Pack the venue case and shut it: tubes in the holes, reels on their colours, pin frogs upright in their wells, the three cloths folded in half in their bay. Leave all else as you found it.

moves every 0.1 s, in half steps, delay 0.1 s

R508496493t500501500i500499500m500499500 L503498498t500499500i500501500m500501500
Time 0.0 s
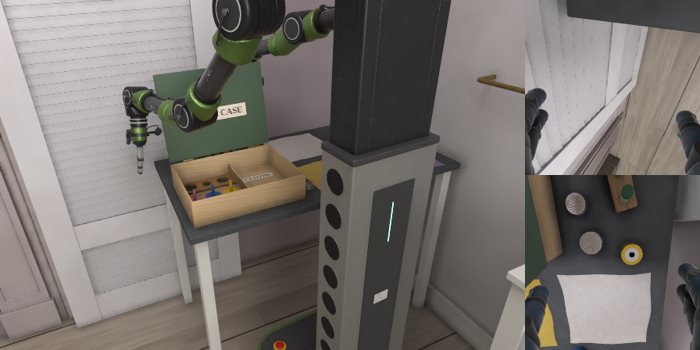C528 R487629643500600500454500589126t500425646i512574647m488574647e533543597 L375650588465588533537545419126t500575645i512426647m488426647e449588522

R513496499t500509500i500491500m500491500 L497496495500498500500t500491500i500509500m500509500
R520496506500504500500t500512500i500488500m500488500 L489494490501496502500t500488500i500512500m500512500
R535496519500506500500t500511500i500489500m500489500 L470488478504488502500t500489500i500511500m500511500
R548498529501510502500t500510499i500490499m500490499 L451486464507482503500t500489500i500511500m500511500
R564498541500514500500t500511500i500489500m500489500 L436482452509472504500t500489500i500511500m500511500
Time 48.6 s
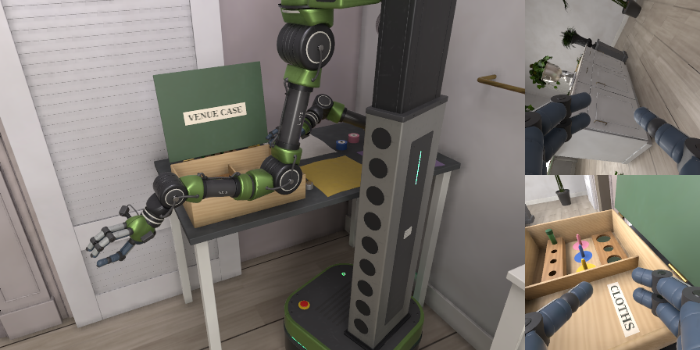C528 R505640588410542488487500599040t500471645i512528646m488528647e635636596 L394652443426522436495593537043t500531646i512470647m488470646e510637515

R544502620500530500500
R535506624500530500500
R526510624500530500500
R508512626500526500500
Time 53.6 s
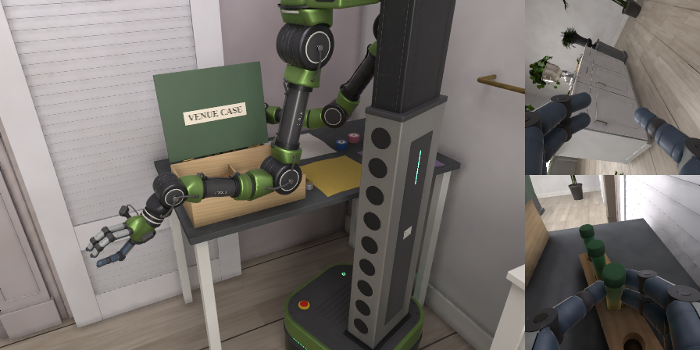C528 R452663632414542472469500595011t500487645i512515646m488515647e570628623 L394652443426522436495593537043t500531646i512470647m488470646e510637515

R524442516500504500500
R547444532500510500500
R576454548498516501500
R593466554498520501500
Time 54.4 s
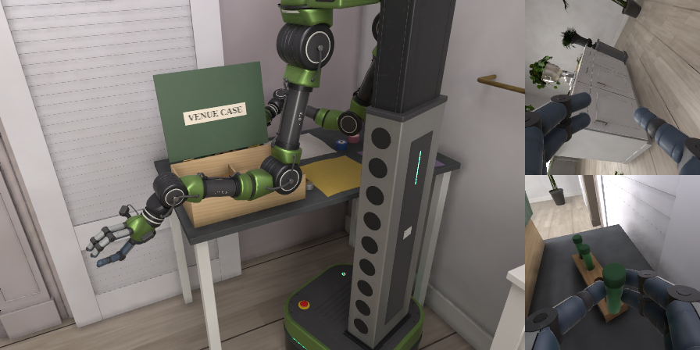C528 R472650644410542486484500599011t500487645i512515646m488515647e588636617 L394652443426522436495593537043t500531646i512470647m488470647e510637515

R620484509500530500500
R619482489500530500500
R610476462500526500500
R600472437498522501500
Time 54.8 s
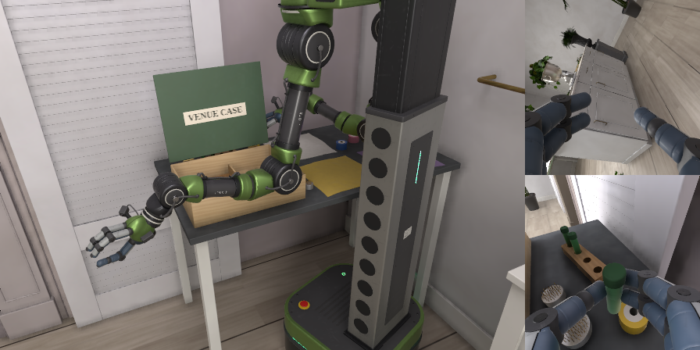C528 R492648647409542503503500600011t500487645i512515646m488515647e605640605 L394652443426522436495593537043t500531646i512470647m488470646e510637515

R586470418498516501500
R577470407501512502500
R563470399501506502500
R553470394501498502500
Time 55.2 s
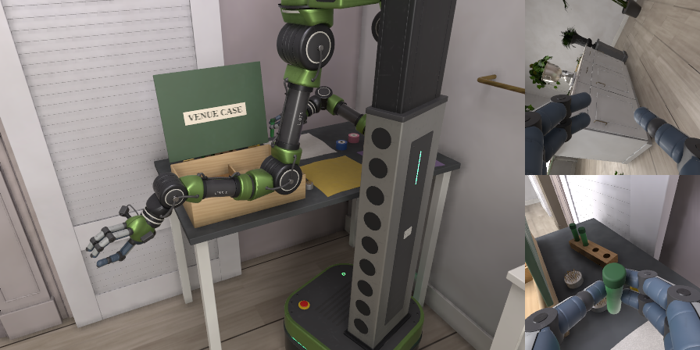C528 R508643635410543513514500599011t500487645i512515646m488515647e623638589 L394652443426522436495593537043t500531646i512470647m488470646e510637515

R531470388498488501500
R511472386498480501500
R489474385498474501500
R479480384500470500500
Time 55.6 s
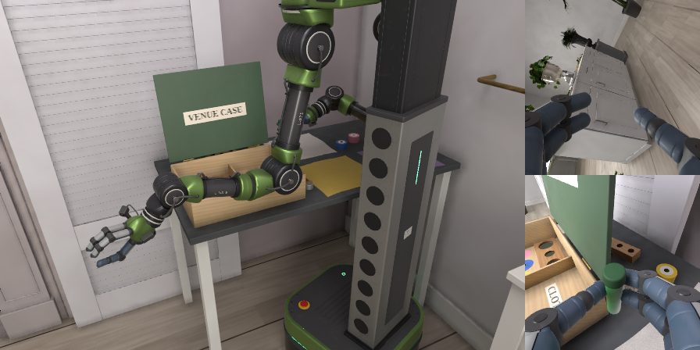C528 R514638616410542510510500599011t500487645i512515646m488515647e637634583 L394652443426522436495593537043t500531646i512470647m488470646e509637515

R472488384500468500500
R469494383500468500500
R464500386498466501500
R460502387498464501500
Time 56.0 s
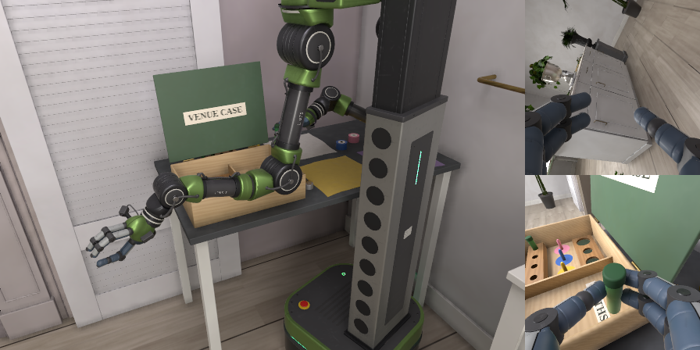C528 R509635595410542494493500600011t500487645i512515646m488515647e638635592 L394652443426522436495593537043t500531646i512470647m488470647e510637515

R450502390498466501500
R445504393500468500500
R435506399500472500500
R426506404500478500500
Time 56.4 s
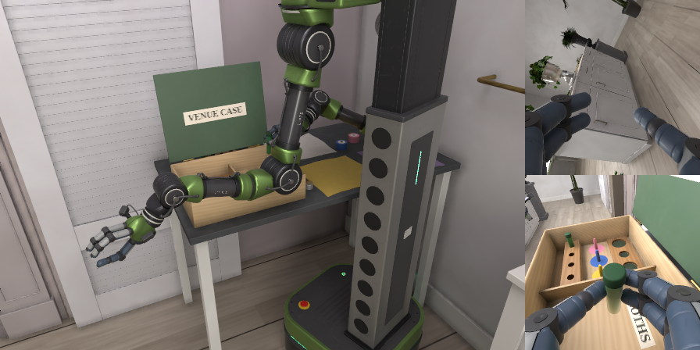C528 R501636576412542477474500597011t500487645i512515646m488515647e628638599 L394652443426522436495593537043t500531646i512470647m488470646e510637515

R418508410499482498500
R413510414501484497500i500492497m500488495
R409512419501486497500
R408514420502488496500
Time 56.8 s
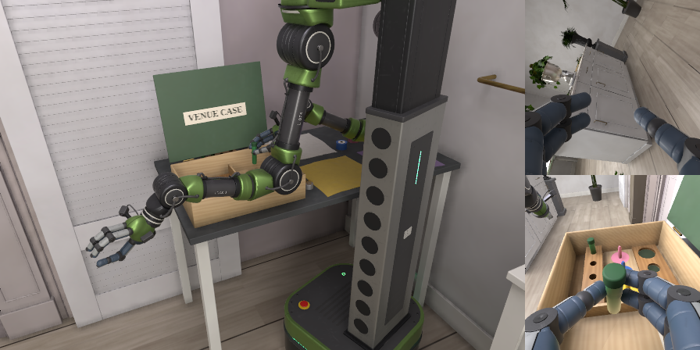C528 R487637559416543467463500593011t500487645i512515646m488515647e610640600 L394652443426522436495593537043t500531646i512470647m488470646e510637515

R407518423502490496500
R406520426502490496500
R411526430
R416530434501494497500
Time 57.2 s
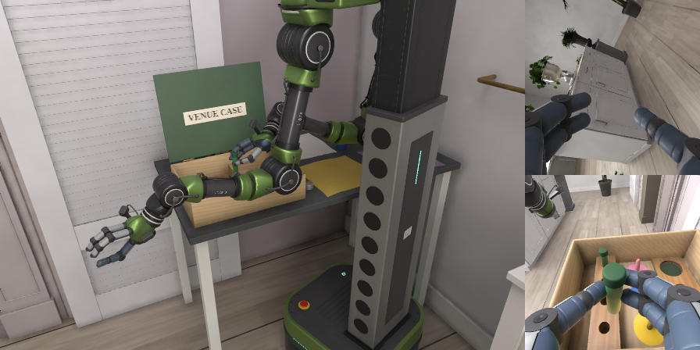C528 R471641546419545462457500590011t500487645i512515646m488514647e591638597 L394652443426522436495593537043t500531646i512470647m488470646e510637515

R430536446
R444540457500498500500
R462542472
R474540480
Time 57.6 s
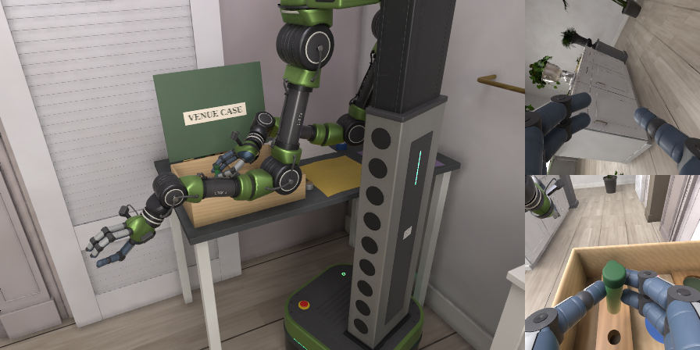C528 R458647536421546460455500589011t500487645i512515646m488514647e578634593 L394652443426522436495593537043t500531646i512470647m488470647e510637515

R487530489
R494522494
hold
hold
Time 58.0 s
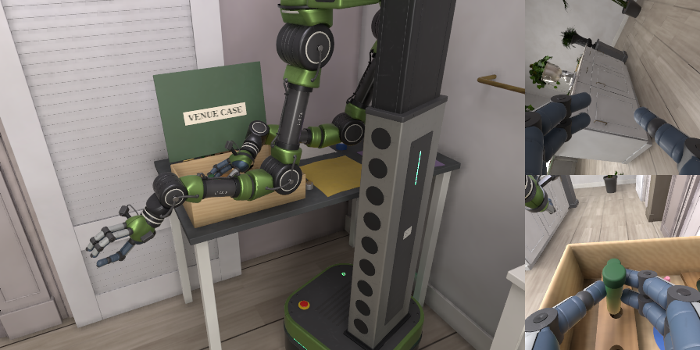C528 R455653533421546460455500589011t500487645i512515646m488514647e575633592 L394652443426522436495593537043t500531646i512470647m488470646e510637515

hold
R502500499
R502500499503500501500
R501502497507500500500
R501502497510500501500
R501502497511500503500
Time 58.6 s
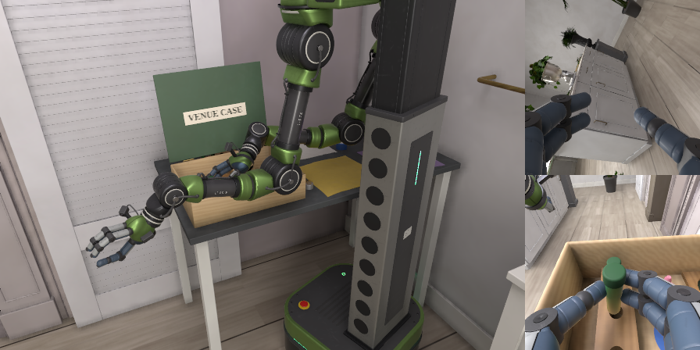C528 R454654533421546461455499589011t500487645i512515646m488514647e574632591 L394652443426522436495593537043t500531646i512470647m488470646e510637515

R502502499509500504500
R503502498
hold
R503500498503500501500
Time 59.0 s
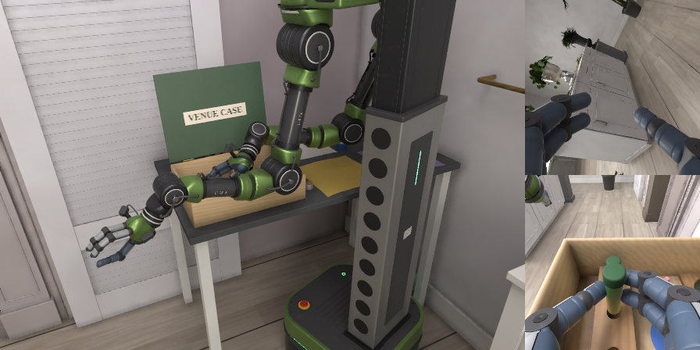C528 R454654532420547463455493589011t500487645i512515646m488514647e574632591 L394652443426522436495593537043t500531646i512470647m488470647e510637515

hold
hold
R503498501
hold
hold
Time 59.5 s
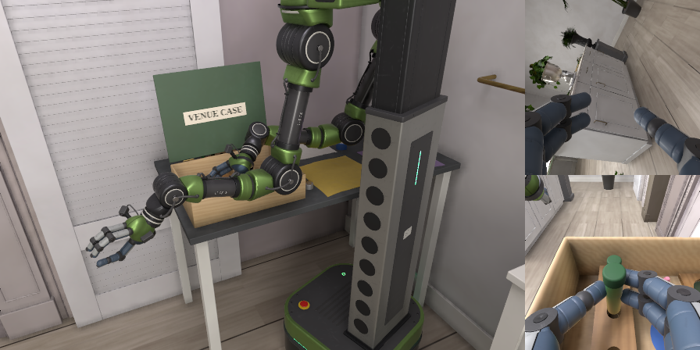C528 R454655532420548464455492589011t500487645i512515646m488514647e574632591 L394652443426522436495593537043t500531646i512470647m488470646e510637515

hold
R503500501
R503502501t500511496m500487494
R503508501
R504512500
R504518500
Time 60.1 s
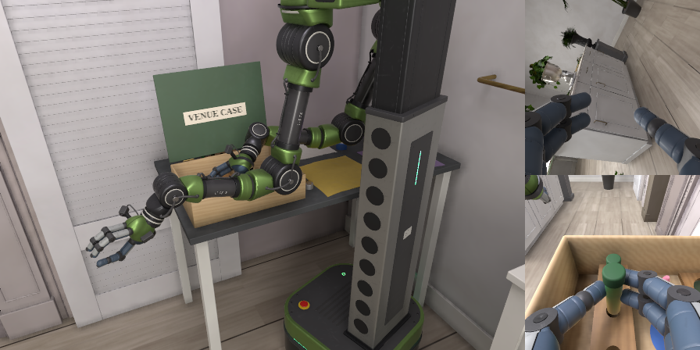C528 R454656532420548464455492589011t500487645i512514646m488514646e574632591 L394652443426522436495593537043t500531646i512470647m488470647e510637515

R503520498
R502520499
R502518499
R503516501
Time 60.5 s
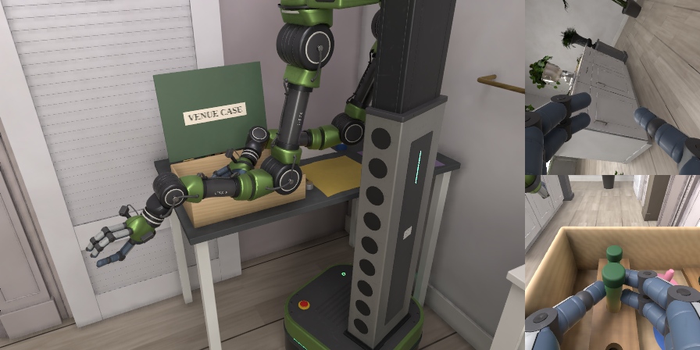C528 R454659532420548464455492589011t500486645i512514646m488514646e574632591 L394652443426522436495593537043t500531646i512470647m488470646e510637515

R503512501
R503508501
hold
hold
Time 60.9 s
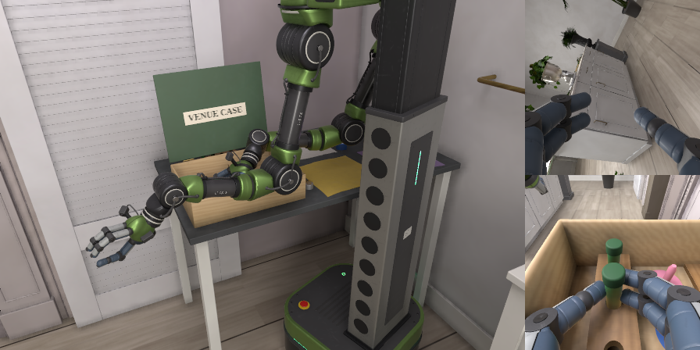C528 R454662532420548464455492589011t500486645i512514646m488514646e575632591 L394652443426522436495593537043t500531646i512470647m488470646e510637515

hold
Rt500509497i500495499m500491497
Rt500503499i500498499m500497499
Rt500499500i500501500m500501500
Rt500498500i500502500m500502500
Rt500497500i500503500m500503500
